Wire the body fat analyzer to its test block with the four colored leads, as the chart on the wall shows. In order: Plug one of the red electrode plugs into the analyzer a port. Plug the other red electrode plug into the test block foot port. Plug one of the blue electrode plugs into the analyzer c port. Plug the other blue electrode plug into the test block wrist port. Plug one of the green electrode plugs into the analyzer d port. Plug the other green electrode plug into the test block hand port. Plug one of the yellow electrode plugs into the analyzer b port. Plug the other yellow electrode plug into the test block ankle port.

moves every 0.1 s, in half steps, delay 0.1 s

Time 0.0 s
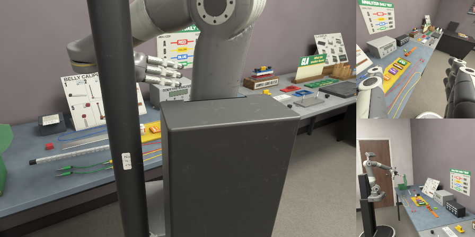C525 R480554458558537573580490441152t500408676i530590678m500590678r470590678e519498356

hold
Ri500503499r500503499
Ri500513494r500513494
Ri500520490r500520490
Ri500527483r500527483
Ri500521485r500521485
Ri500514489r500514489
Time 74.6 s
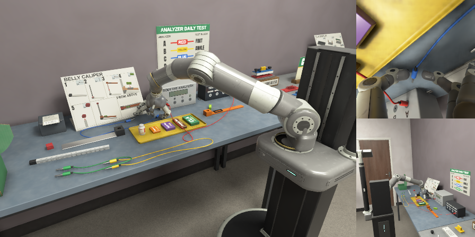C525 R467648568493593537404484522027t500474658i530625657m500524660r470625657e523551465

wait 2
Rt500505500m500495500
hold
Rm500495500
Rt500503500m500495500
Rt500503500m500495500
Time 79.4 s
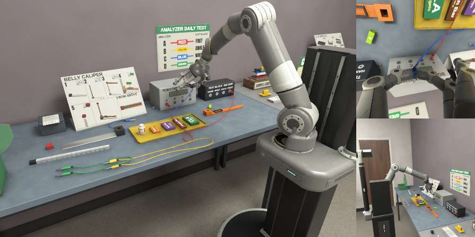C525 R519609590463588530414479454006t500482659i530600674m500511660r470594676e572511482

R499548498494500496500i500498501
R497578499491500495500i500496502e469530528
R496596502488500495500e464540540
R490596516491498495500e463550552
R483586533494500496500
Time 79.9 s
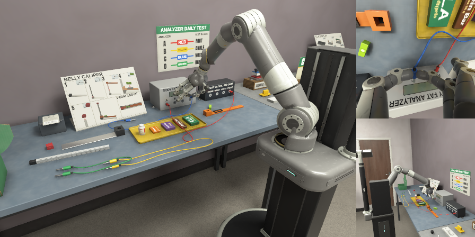C525 R518627590467591523413479455006t500482659i530595676m500511660r470594676e566517488

R480562537497500499500
R483538533
R490514520
hold
hold
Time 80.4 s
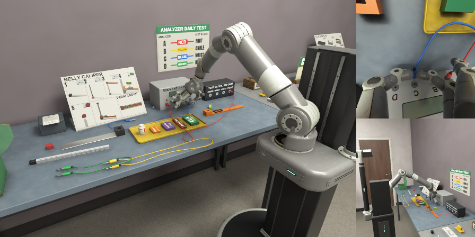C525 R514639598467592521413479455006t500482659i530595676m500511660r470594676e559529499

hold
hold
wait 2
R499498503
R498498505500498500500
R497500508
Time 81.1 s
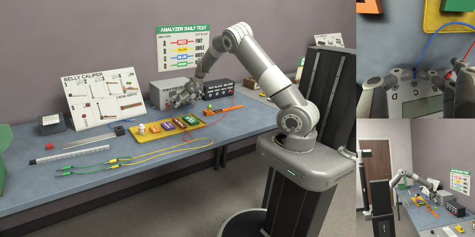C525 R514639598467592521413479455006t500482659i530595676m500511660r470594676e559529499

R496502511
R495500509
R495498509
R495498509
R495500509
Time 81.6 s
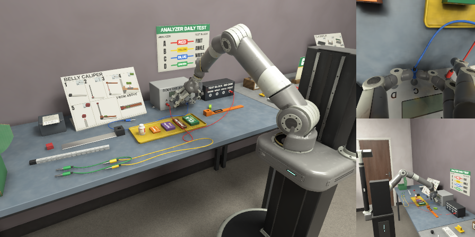C525 R513639601467592521413479455006t500482659i530595676m500511660r470594676e559531501

R495500509500498500500
R495500509500496500500
R495498509501494502500
R494498510501494502500
R495498512500492500500
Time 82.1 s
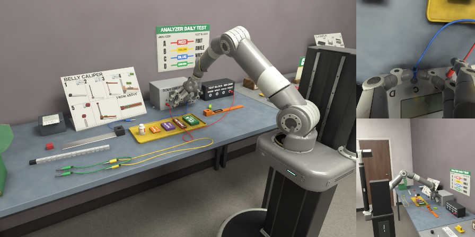C525 R511639603466592520415479452006t500483659i530595676m500512661r470594676e559533503

R491498513500492500500
R494498510501494502500
hold
R495498504
hold
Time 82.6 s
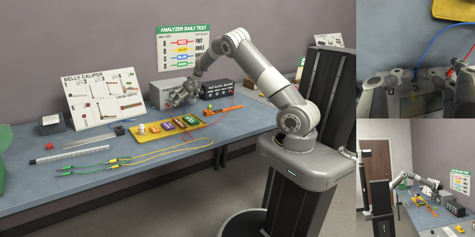C525 R511639605465592518417479448005t500484657i530595676m500512662r470594676e560535506

Rt500515491m500475483
R496498502t500508496m500487493
R497498499t500500499m500499500
R499498498t500498500m500501500
R500498500t500497500m500503500
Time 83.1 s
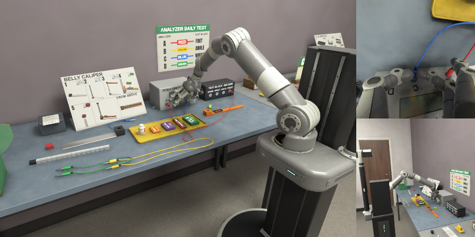C525 R511639605465592518418479448006t500483657i530595676m500512662r470594676e560535505

R503502496505502502500t500496500m500505500
R506506490515502508500t500496500i500509496m500507499r500507497
R505508484520502513500t500498500i500517491m500504498r500520489
R505512484519504511500i500521487r500520488
R504512489512504507500i500518487m500500499r500518488
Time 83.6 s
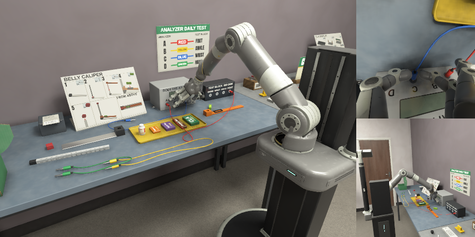C525 R511640603459587529418479447016t500479657i530607671m500519661r470607670e563529503

R502506495i500512491r500513490
Rt500501501i500508493r500509493
hold
Ri500502498
Ri500503497r500501499
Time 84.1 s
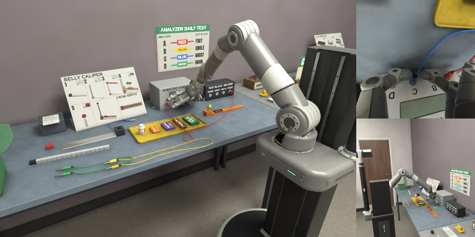C525 R512642602458585532418479447016t500480658i530620661m500519660r470624658e566527502

Ri500503497
Ri500505496
Ri500505496
Rt500505500i500505495m500495500
R499500503i500503497
R497500504t500505500m500495500
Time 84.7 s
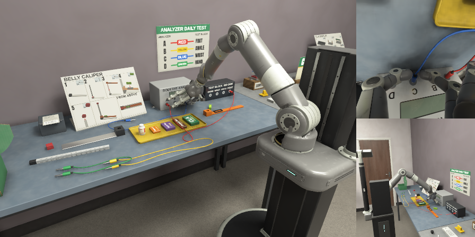C525 R512642602458585532418479447011t500482658i530623658m500516660r470624657e566527502

Rt500504500m500495500
Rt500499500m500495500
Rm500494499
Rt500504497i500499501m500493496r500499501
Rt500513493i500494505m500484489r500494505
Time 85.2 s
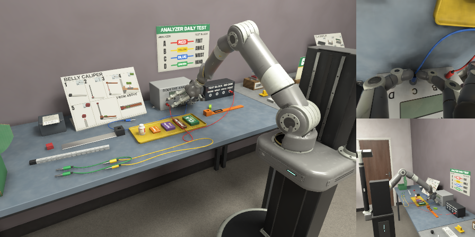C525 R511642602458585532418479447004t500483659i530624657m500511661r470624657e565527502

R499500503t500519488i500493506m500475481r500493506
R496500506t500520487i500492506m500472479r500492506
R493498508i500492506r500492506
R490496512t500519488i500492506r500492506
R490494516502498499500i500492505r500492505
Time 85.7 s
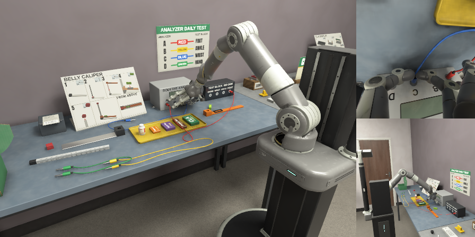C525 R511642603458585532418479448000t500486657i530614665m500509659r470614665e565528503

R488494517i500492505r500492505
R487494520i500492505r500492505
R486494518i500492505r500492505
R489494514i500492504r500492504
hold
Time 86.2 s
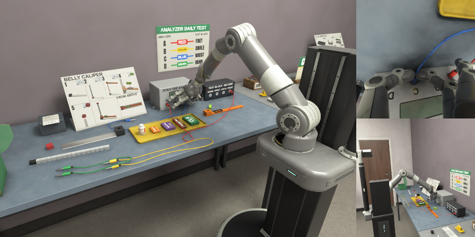C525 R510642605459585532417480447000t500486657i530602673m500510659r470602673e564530504

Ri500496502r500495502
Ri500496502r500495502
hold
R493494508
R497496504
R500498500
R503498496
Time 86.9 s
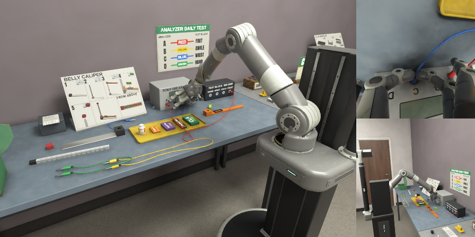C525 R510642605458585532418480447000t500486657i530595677m500510659r470596675e564530504

R502498495
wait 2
R501500497t500516490i500503498m500476483r500502499
R500500500t500503496i500514492m500492493r500506497
R500498500t500487500i500524485m500513499r500518491
Rt500481501i500521487m500521501r500523486
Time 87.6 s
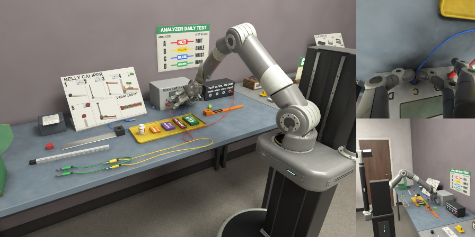C525 R510643605458585532418480447000t500486658i530599674m500510659r470597675e564530504

Rt500480501i500514490m500523501r500518488
Rt500488500i500509493m500513501r500508494
R503496496t500495500i500506495m500504500r500505496
R505488491t500499500m500499500r500505495
R508472485
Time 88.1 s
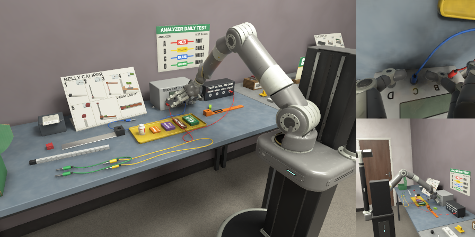C525 R510642605458585532418480447042t500467657i530623658m500532660r470620661e564529504

R509458478t500501501r500504497
R498444459498496496500r500503497
R484432435496494493500r500504496e492458435
R468428417495490489500e486458422
R455432408493486486500
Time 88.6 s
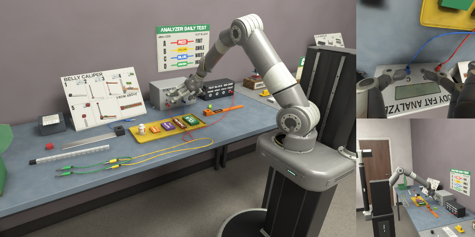C525 R510629595459586531419481445040t500467658i530624657m500531660r470623658e566520493

R437446413490486485500
R417462421490486485500
R398492441490484485500
R383518462491484487500
R375532472491486487500
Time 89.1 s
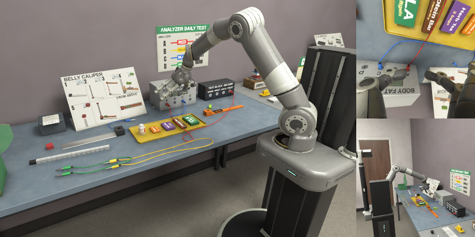C525 R492617573467592520425487435040t500467658i530624657m500531660r470625657e559517479

R380532474492486488500
R397526477494486492500e436574520
R421520483495490494500
R455512491496494497500
R487504495
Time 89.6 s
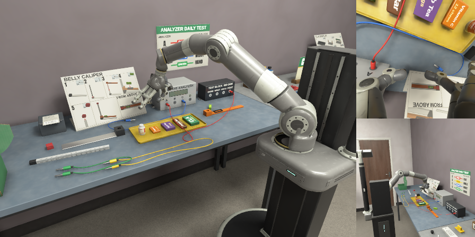C525 R463625566476597509432490427040t500467658i530624657m500531660r470625657e540536484

hold
R500496500
hold
B501500500
B509500500
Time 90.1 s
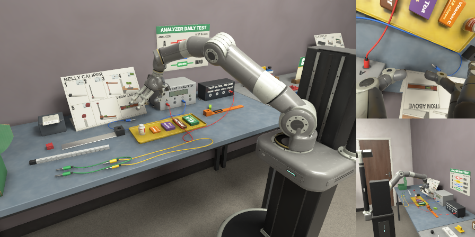C525 R461625565475597509433489426040t500467658i530624657m500531660r470625657e540538485

B523500500
B538500500
B548500501
B553500501
B550500501
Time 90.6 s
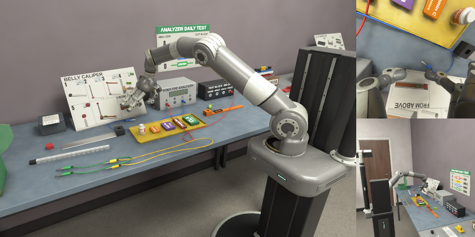C525 R445625556475596508433489426040t500467658i530624657m500531660r470625657e521538475

B542500501
B529500500
B513500500
hold
hold
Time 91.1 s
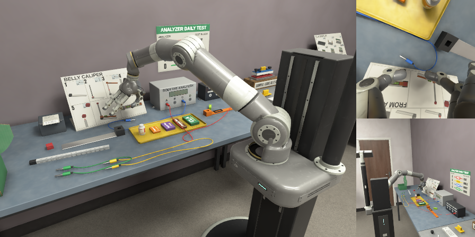C525 R430626548476597509433490426040t500467658i530624657m500531660r470625657e509538468

hold
hold
hold
hold
hold
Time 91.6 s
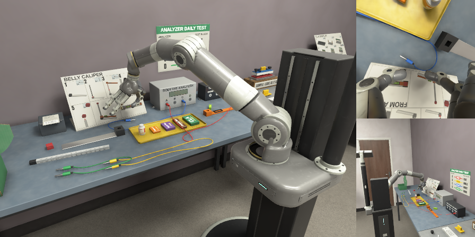C525 R430625549475596509433489426040t500467658i530624657m500531660r470625657e510538469

R495520512
R489542523
R484566535
R481576538
R486570527
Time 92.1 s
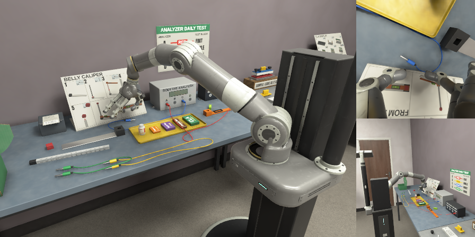C525 R428634553476597508433489426040t500467658i530624657m500531660r470625657e507545474

R495556512
R499538503
R501526502
hold
R500502500
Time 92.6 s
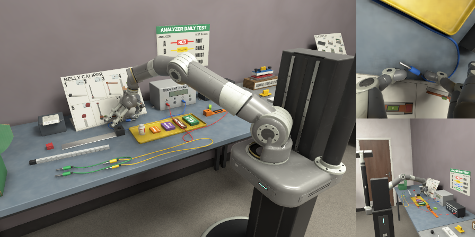C525 R426648557475597508433489426040t500467658i530624657m500531660r470625657e505554478

hold
hold
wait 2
Rt500505500m500495501
hold
Rt500505500m500495500
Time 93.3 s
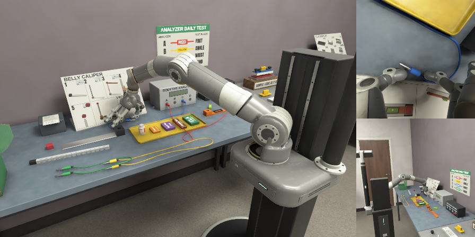C525 R426648557475596509433489426036t500469658i530624657m500528660r470625657e505554478

Rm500495500
Rt500503500m500495500
Rm500495500
Rt500503500m500495500
Rt500504500m500495500
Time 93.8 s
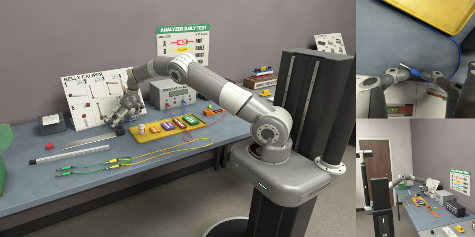C525 R426648557475596509433489426024t500474658i530624657m500521660r470625657e505554478

Rt500504500m500498500
Rt500501498m500497498r500499501
Rt500502497i500495504m500494496r500495505
Rt500504497i500493506m500490495r500493506
Rt500505498i500492506m500492497r500493506
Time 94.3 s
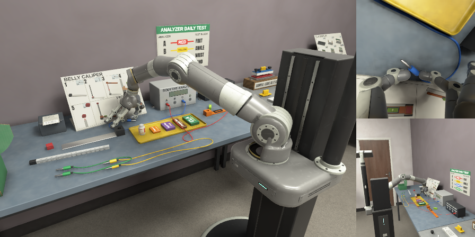C525 R426648557475596509433489426016t500477657i530622659m500516658r470623659e505554478

Ri500492506m500494498r500492506
Rt500504499i500492506m500496499r500492506
Rt500504499i500492505m500496500r500492506
Rt500505499i500492505m500496500r500492505
Rt500505498i500492505m500495499r500492505
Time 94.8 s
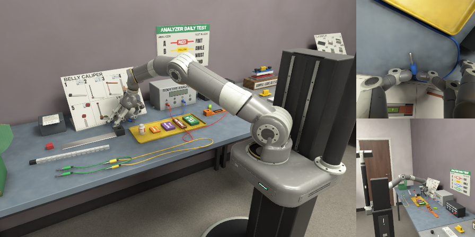C525 R426648557475596509433489426007t500480657i530609668m500511657r470611668e505554478

Rt500506498i500492505m500494498r500494504
Ri500492505r500493504
Ri500492505m500493497r500496502
Ri500492504r500498501
Rt500506498i500494503r500498501
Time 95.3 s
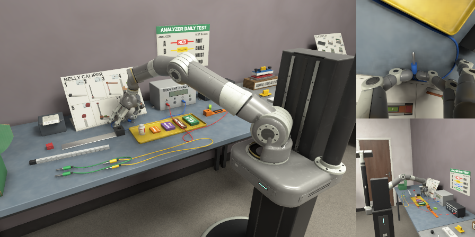C525 R426648557475596508433489426006t500481657i530605672m500511659r470601674e505554478

hold
Ri500493504m500492497
hold
hold
R502496499
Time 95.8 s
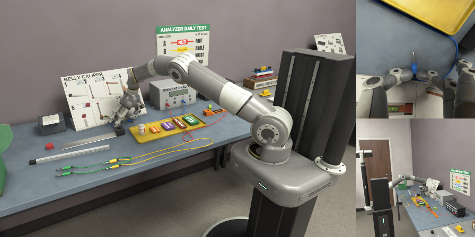C525 R426647557475596508433488426006t500481658i530603673m500511659r470599675e505554479

R504486498t500507497i500495502r500499500
R505470496
R507458492502498499500i500497501m500491496r500499500
R522440489503496501500i500497501r500497501
R541428489502494504500
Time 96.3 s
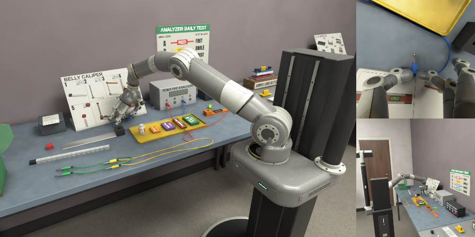C525 R428640556475596509434489425005t500482659i530597675m500511660r470598675e506550477

R567420487503492505500e548412470
R587422486503490505500e562406467
R598428486501486506500e573410471
R603436487502486508500e580418476
R606444488504486507500
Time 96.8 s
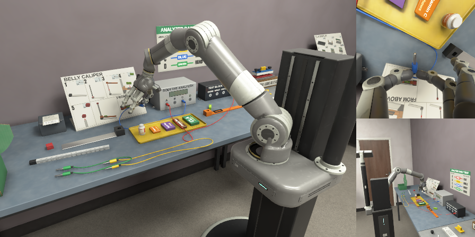C525 R449620552468594509443488419005t500482659i530595676m500511660r470595676e521526469

R605452486503486505500
R594460487502490504500
R573470491502492504500
R540484496
hold
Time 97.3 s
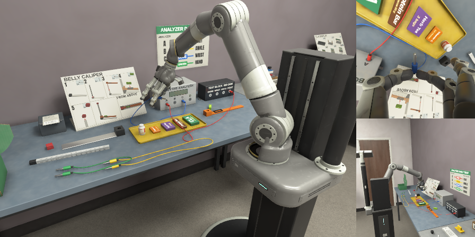C525 R473609549461592509452488413005t500482659i530595676m500511661r470595676e542510462

hold
hold
R502498499
B494500500
B485500500
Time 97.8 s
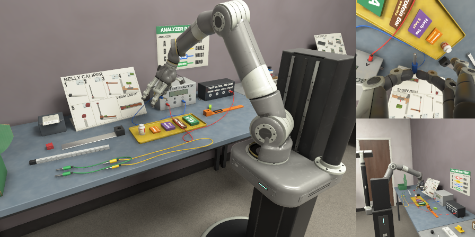C525 R474609550462592508452488413005t500482659i530595676m500511661r470595676e543509462

B474500499
B463500499
B454500499
B447500499
B442500498
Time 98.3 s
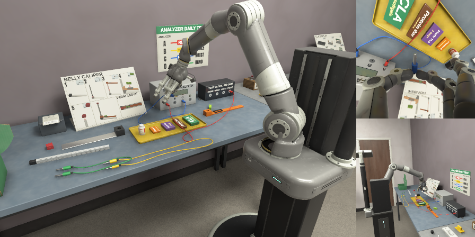C525 R493609560462592508451488413005t500482659i530595676m500511661r470595676e562509473

B437500498
B435500498
B434500498
B436500498
B439500499
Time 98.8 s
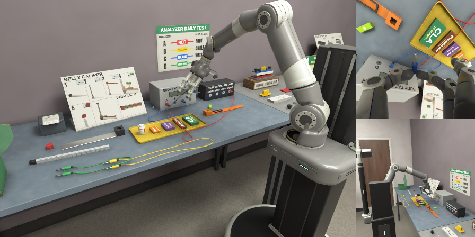C525 R522609576462592509451488414005t500482659i530595676m500511661r470595676e588509486

B445500499
B452500499
B460500499
B469500499
B480500499
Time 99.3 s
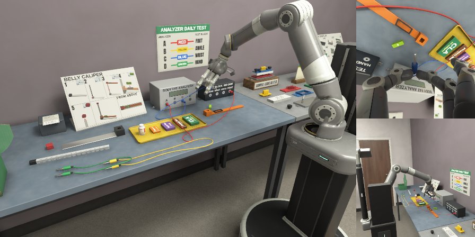C525 R547609589462592509451487414005t500482659i530595676m500511661r470595676e613509500

B491500500
hold
hold
hold
hold
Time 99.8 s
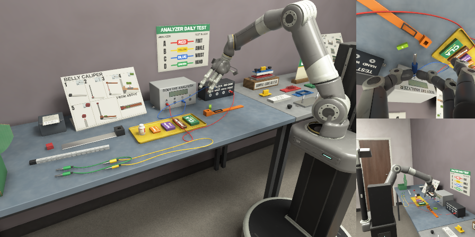C525 R550609591462592509451488414005t500482659i530595676m500511661r470595676e618509503

hold
R511506481500496500500
R524514459497492499500
R538520437497488499500
R549526423496486497500
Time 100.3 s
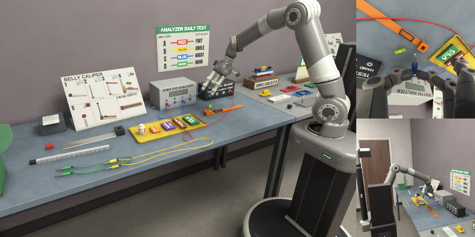C525 R555612583462592506455487411005t500482659i530595676m500511661r470595676e622506499

R555534408494482496500
R554544402494480496500
R545560405495484494500
R534572410493486490500
R526580416493486490500
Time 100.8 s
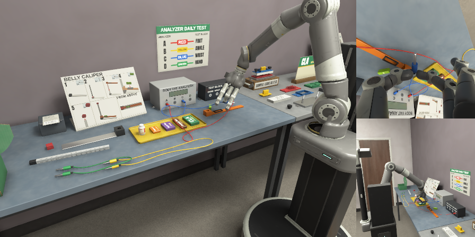C525 R567624559465594497468485407005t500482659i530595676m500511661r470595676e631502492

R520582423493488490500
R516572441494492492500
R510560462496494493500
R506544481
R502528495
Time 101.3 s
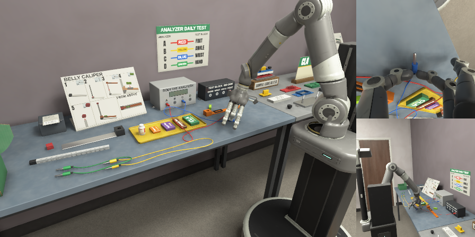C525 R572643543473596490475483405005t500482659i530595676m500511661r470595676e626503494

R500520500
R500516500
R500510500
hold
hold
